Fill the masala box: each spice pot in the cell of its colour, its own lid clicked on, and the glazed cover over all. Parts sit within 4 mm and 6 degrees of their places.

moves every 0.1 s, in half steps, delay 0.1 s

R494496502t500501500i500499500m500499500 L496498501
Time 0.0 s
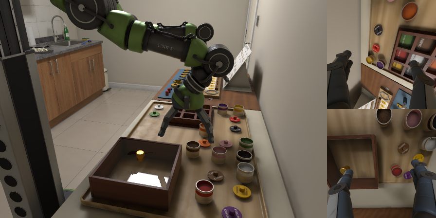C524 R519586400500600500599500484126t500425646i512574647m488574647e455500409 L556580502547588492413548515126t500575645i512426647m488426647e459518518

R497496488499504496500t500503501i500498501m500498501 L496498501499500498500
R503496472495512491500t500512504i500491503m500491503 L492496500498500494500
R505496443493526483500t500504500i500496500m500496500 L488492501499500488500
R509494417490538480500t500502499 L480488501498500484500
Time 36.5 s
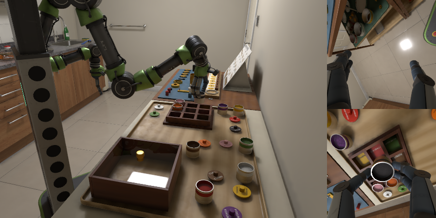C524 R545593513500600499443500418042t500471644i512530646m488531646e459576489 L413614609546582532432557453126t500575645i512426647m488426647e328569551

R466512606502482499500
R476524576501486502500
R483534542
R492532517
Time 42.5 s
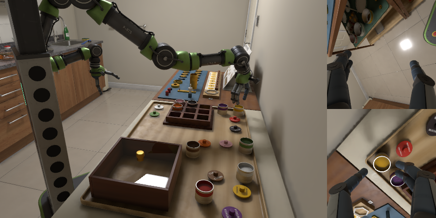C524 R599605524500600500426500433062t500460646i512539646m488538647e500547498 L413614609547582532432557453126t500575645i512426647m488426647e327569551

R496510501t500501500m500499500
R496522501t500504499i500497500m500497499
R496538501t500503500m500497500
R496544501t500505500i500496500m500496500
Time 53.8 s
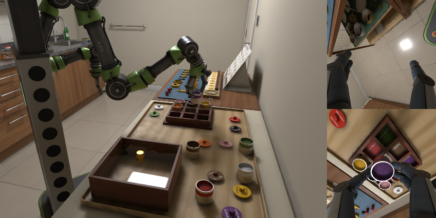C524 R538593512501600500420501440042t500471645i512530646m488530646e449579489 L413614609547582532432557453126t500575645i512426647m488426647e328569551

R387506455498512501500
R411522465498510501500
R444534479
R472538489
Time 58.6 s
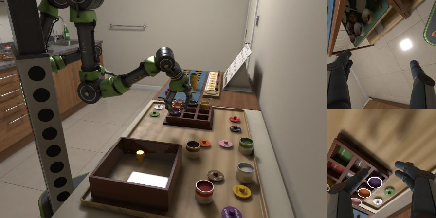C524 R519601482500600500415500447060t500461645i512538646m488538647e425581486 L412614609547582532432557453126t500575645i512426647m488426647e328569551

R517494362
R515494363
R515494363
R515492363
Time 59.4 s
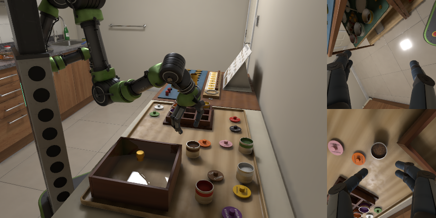C524 R525599436500600500415500447061t500461645i512539646m488539647e445579475 L413614609547582532432557453126t500575645i512426647m488426647e328569551

R515492365
R515492365
R515492365500502500500
R515492365
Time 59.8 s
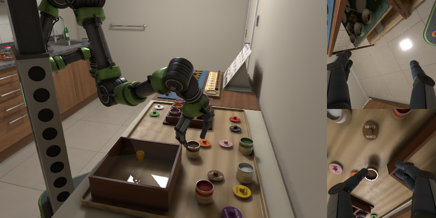C524 R527598413500600500415500447061t500461645i512539646m488539647e454574462 L413614608547582532432557453126t500575645i512426647m488426647e328569551

R515494365
R514496367
R513504380
R510514397
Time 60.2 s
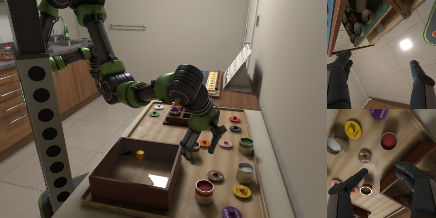C524 R530598391500600501415500448061t500461645i512539646m488539647e461566447 L413614608547582532432557453126t500575645i512426647m488426647e328569551

R506524427
R503530460
R502530485
R499522498
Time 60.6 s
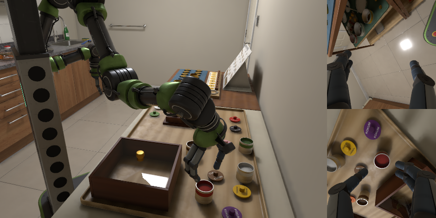C524 R532602379500600501415500448061t500461645i512539646m488539647e465559437 L413614608547582532432557453126t500575645i512426647m488426647e328569551

R498512501
R498506501
hold
hold
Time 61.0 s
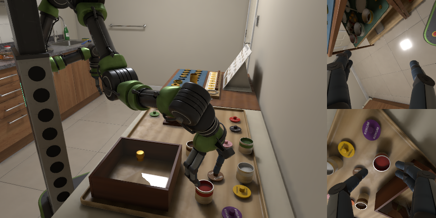C524 R532605378500600500415500448061t500461645i512539646m488539647e465559437 L412614608547582532432557453126t500575645i512426647m488426647e328569551

R499498502
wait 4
R499498502
hold
hold
R499508502t500503500i500498500m500498500
R498522501t500506500i500495500m500495500
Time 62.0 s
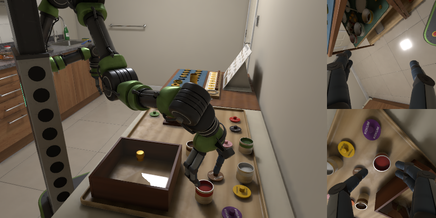C524 R532605379500600500415500448061t500461645i512539646m488539647e465559438 L413614608547582532432557453126t500575645i512426647m488426647e328569551

R498538501t500502500i500498500m500498500
R498544501t500507500i500494500m500494500
R499542502t500502500i500499500m500498500
R499534502t500507499i500495499m500495499
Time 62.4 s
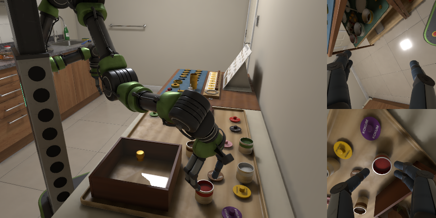C524 R532610379500600501415500448054t500465645i512536646m488535647e465559438 L413614608547582532432557453126t500575645i512426647m488426647e328569551

R501522502t500504500i500495500m500495500
R498514501
Rt500498501i500501501m500496501
R498502501t500504500i500497500m500497500
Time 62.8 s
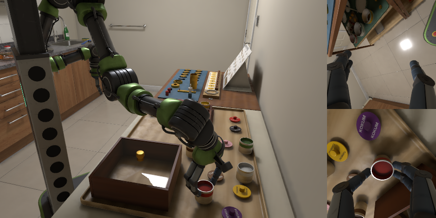C524 R532615379500600500415500448045t500469645i512532646m488531646e465559438 L412614608547582532432557453126t500575645i512426647m488426647e328569551

Rt500512497i500492498m500493498
Rt500518495i500488497m500489497
Rt500516495
Rt500516495i500487497m500487497
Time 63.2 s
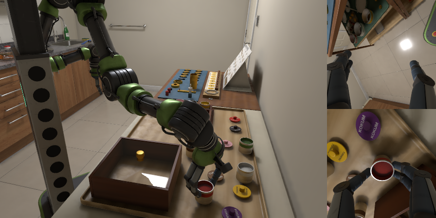C524 R532615379500600500415500448042t500471645i512531646m488530646e465560438 L413614608547582532432557453126t500575645i512426647m488426647e328569551

R499488502t500515496
R499472502
R501454518
R506438544
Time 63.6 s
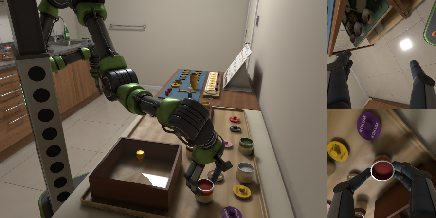C524 R532614379500600500415500448042t500472644i512531646m488530646e465560438 L413614608547582532432557453126t500575645i512426647m488426647e328569551

R510438578
R514446608
R517462630
R519474640
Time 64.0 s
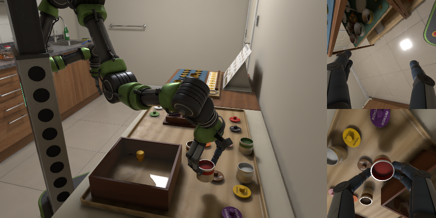C524 R534604392500600500415500448042t500472644i512531646m488530646e463564445 L412614608547582532432557453126t500575645i512426647m488426647e328569551

R520480644
R520482644
R518482644
R518484644
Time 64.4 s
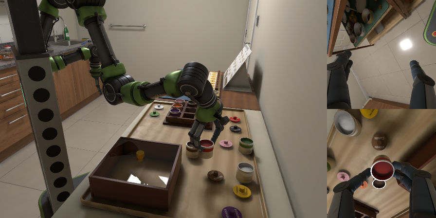C524 R538601415500600500415500448042t500472644i512531646m488530646e460571458 L413614608546582532432557453126t500575645i512426647m488426647e328569551

R518484644
R520484644
R518482644
R518482643
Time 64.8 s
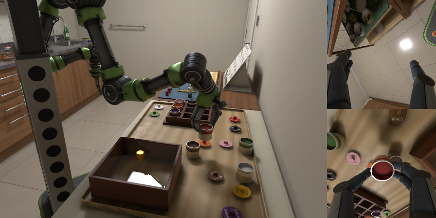C524 R541598439500600500415500448042t500472644i512531646m488530646e457575469 L413614608546582532432557453126t500575645i512426647m488426647e328569551

R518482643
R520482642
R520482644
R518482644
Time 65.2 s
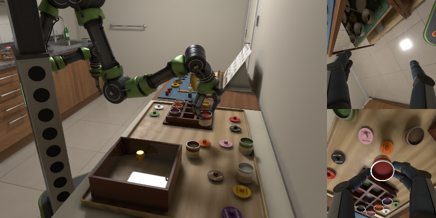C524 R545596463500600500415500448042t500472644i512531646m488530646e455577477 L413614609546582532432557453126t500575645i512426647m488426647e328569551

R518482644
R518484643
R520484642
R520488642
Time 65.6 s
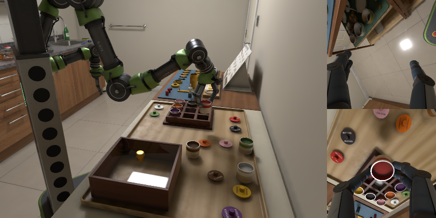C524 R548593487500600500415500448042t500472644i512531646m488530646e456577483 L413614609546582532432557453126t500575645i512426647m488426647e328569551

R517496630
R513510611
R509524581
R504534545
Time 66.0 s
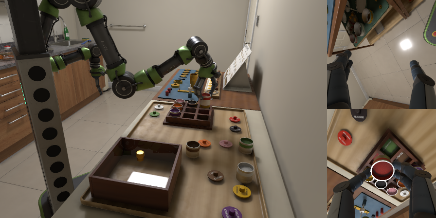C524 R551593508500600500415500448042t500472644i512531646m488530646e459576489 L413614609546582532432557453126t500575645i512426647m488426647e328569551

R501534518500500500500
R499524504
R498514501
hold
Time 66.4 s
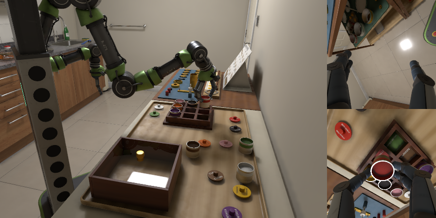C524 R552599512500600500415500448042t500472644i512531646m488530646e458576491 L413614609547582532432557453126t500575645i512426647m488426647e328569551

hold
hold
R498498499
hold
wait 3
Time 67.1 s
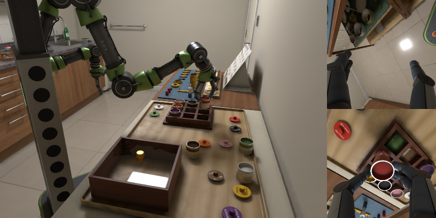C524 R552599512500600500415500448042t500472644i512531646m488530646e458576490 L413614609547582532432557453126t500575645i512426647m488426647e328569551

R498498499
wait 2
R496516499
R496534499
R496554501
R496560501
R498554501
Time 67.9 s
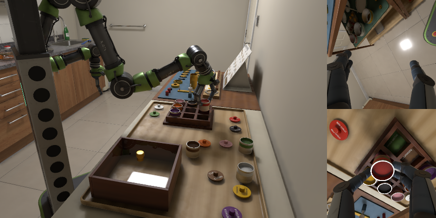C524 R552604512500600500415500448042t500472644i512531646m488530646e456577490 L413614609547582532432557453126t500575645i512426647m488426647e328569551

R498544499
R498526499
R498512499
hold
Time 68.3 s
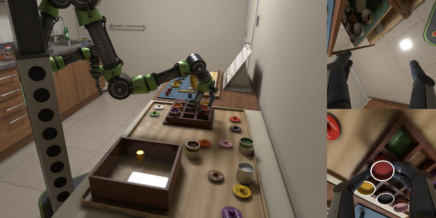C524 R552612512500600500415500448042t500472644i512531646m488530646e454577490 L413614609547582532432557453126t500575645i512426647m488426647e328569551

hold
Rt500511498i500490499m500490498
Rt500504499i500497499m500497499
Rt500499500i500501500m500501500
Rt500498500i500502500m500502500
Rt500497500i500503500m500503500
Rt500498500
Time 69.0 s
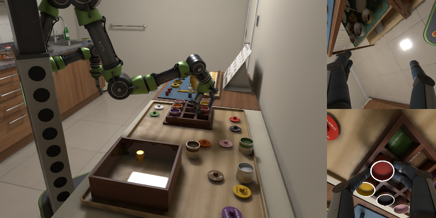C524 R552613512500600500415500448046t500469645i512533646m488531646e454578490 L413614609547582532432557453126t500575645i512426647m488426647e328569551

hold
R498496501t500498500i500499500
R498492501i500499500
R498478501t500498500
R499464496t500498501
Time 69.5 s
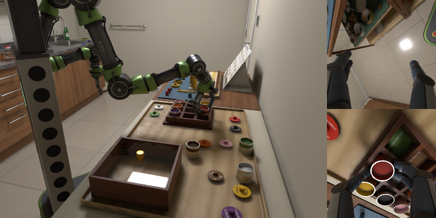C524 R552613512500600500415500448050t500467645i512534646m488533646e454578490 L413614609547582532432557453126t500575645i512426647m488426647e328569551

R505450482
R512444463t500496501i500503501m500504501
R526450432m500504500
R538460406t500496500i500504500m500504500
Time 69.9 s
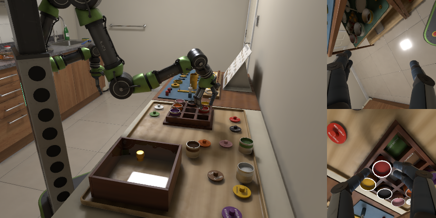C524 R553605508500600500415500448054t500464646i512535647m488535647e456577490 L413614609547582532432557453126t500575645i512426647m488426647e328569551

R546472385t500497500i500503500m500503500
R550480376
R549486372
R549488372t500499500i500501500m500501500
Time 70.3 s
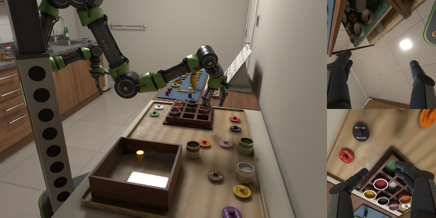C524 R561600490500600500415500448061t500461646i512538647m488538647e464574485 L413614609547582532432557453126t500575645i512426647m488426647e328569551

R549490374
R549488374
R549488374
R549488374
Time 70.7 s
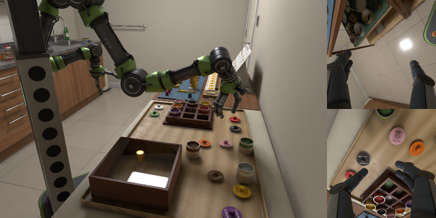C524 R570599469499600500415500448062t500460646i512539647m488539647e473570477 L413614609547582532432557453126t500575645i512426647m488426647e328569551

R548492378
R545496381
R539506397
R531516418
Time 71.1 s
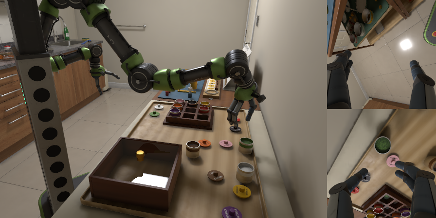C524 R578598448499600500415500448062t500460646i512539647m488539647e482562468 L413614608547582532432557453126t500575645i512426647m488426647e328569551

R519526449
R507530475
R500526492
R498518499
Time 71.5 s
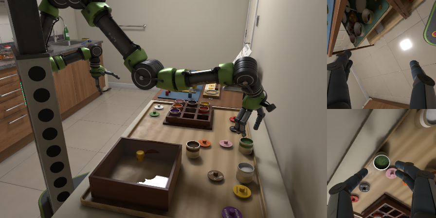C524 R582603440499600500415500448062t500460646i512539647m488539647e487557462 L413614608547582532432557453126t500575645i512426647m488426647e328569551

hold
hold
R498500501
hold
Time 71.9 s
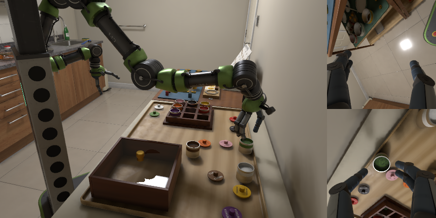C524 R582605439500600500415500448062t500460646i512539647m488539647e487557462 L413614609547582532432557453126t500575645i512426647m488426647e328569551

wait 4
R496496501
hold
hold
hold
R497510503t500501500i500499500m500499500
R497522503t500504500i500497500m500497500
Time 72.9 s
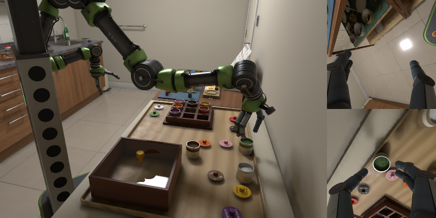C524 R581605440500600500415500448062t500460646i512539647m488539647e487557463 L413614609547582532432557453126t500575645i512426647m488426647e328569551

R497538503t500503500
R499544502t500505499i500496499m500496499
R498542501t500502500i500497500m500497500
R498532501t500505500i500496500m500496500
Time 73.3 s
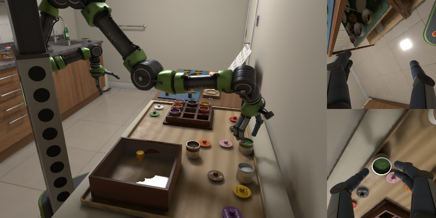C524 R581610440500600500415500448056t500463645i512536647m488536647e486558463 L413614609547582532432557453126t500575645i512426647m488426647e328569551

R498522501t500503500
R496512501t500505500i500495500m500495500
R496506501t500505500i500495500m500495500
Ri500495500m500495500
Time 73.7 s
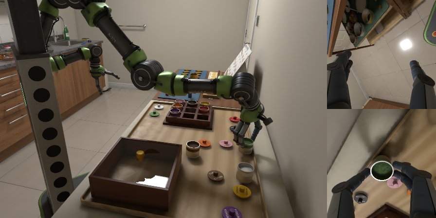C524 R581615440500600500415500448048t500467645i512532647m488532647e486558463 L413614609547582532432557453126t500575645i512426647m488426647e328569551

Rt500501500i500499500m500499500
Rt500507498i500495499m500495499
Rt500513497i500490498m500491498
Rt500517495i500487497m500488497
R498490501m500488497
R498476501t500516496i500486497m500487497
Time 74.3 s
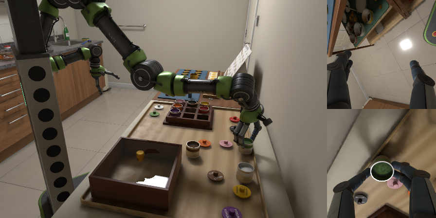C524 R581615440500600500415500448042t500471645i512530647m488530646e486558463 L413614609546582532432557453126t500575645i512426647m488426647e328569551

R493456510
R481436528
R465430554
R450436579
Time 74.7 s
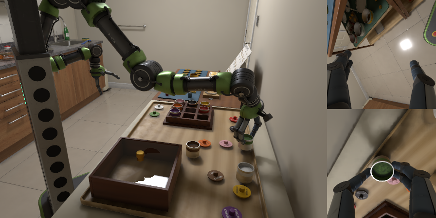C524 R581610441500600500415500448042t500471645i512530647m488529646e485559464 L413614608546582532432557453126t500575645i512426647m488426647e328569551

R438448597
R431460607
R430466612
R429470614
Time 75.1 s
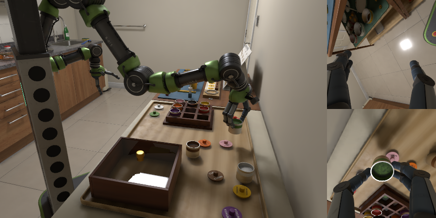C524 R572601456500600500415500448042t500471645i512530647m488529646e477566471 L413614609546582532432557453126t500575645i512426647m488426647e328569551

R431470613
R429472614
R430474612
R431478609
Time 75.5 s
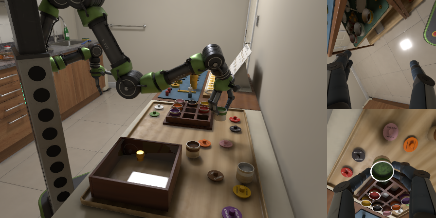C524 R561596475500600500415500448042t500471645i512530647m488529646e467573479 L413614609546582532432557453126t500575645i512426647m488426647e328569551

R438486597
R446500582
R462514557
R478526531
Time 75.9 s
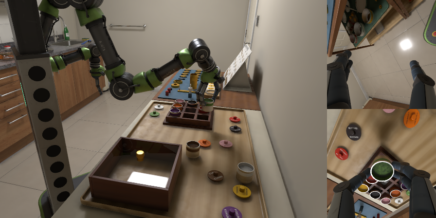C524 R550594491500600500415500448042t500471645i512530647m488529646e458576485 L413614609546582532432557453126t500575645i512426647m488426647e328569551

R489528513
R495522504
R498514501
hold
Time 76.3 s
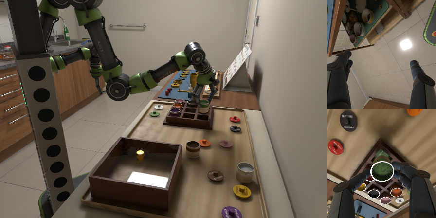C524 R548598495500600500415500448042t500471645i512530647m488529646e454578486 L413614609547582532432557453126t500575645i512426647m488426647e328569551

hold
hold
R499516498
R499534498
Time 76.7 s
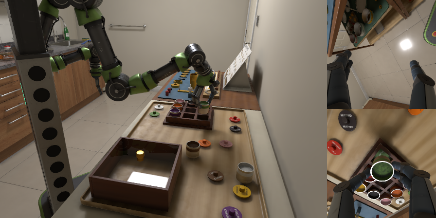C524 R548599495500600500415500448042t500471645i512530647m488529646e454578486 L413614609547582532432557453126t500575645i512426647m488426647e328569551

R499554498
R498562499
R498556499
R498544501
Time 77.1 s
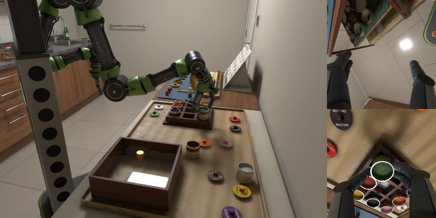C524 R548608495499600500415500448042t500471645i512530647m488529646e452578486 L413614609547582532432557453126t500575645i512426647m488426647e328569551

R498526501
hold
hold
hold
